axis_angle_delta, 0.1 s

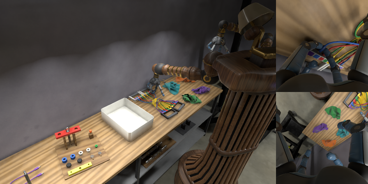R 569 -153 526, 0 0 -100, 88 47 0, 163, tips 0 -148 155, 79 1 179, 0 35 132, -80 0 179. L 760 385 20, -20 21 -96, -84 -54 6, 163, tips 0 149 155, 15 5 177, 0 -34 132, -13 5 177. Base. Camera -899 1087 1170, 80 -25 -54, -27 -96 5

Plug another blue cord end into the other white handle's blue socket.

right position: 0.0 0.0 0.0; gripper: 16.3; thumb: 0.0 0.0 0.0; index: 0.1 0.1 0.0; middle: 0.0 0.0 0.0; ring: 0.0 0.0 0.0
left position: -0.2 0.0 0.1; rotation: 0.39 -0.92 -0.04 0.2; thumb: 0.0 0.0 0.0; index: -1.5 -0.4 -0.9; middle: 0.0 0.1 0.0; ring: 1.6 -0.5 -1.0
base: 0.0 0.0 0.0
